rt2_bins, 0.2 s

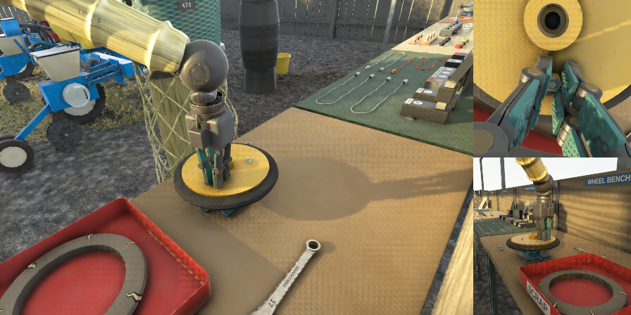R 743 -141 107, 0 0 -100, 82 57 0, 13. Base. Camera 1199 -282 462, -77 32 -55, 42 90 -7

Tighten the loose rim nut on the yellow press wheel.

0 127 127 128 128 128 128 201 128 128 128
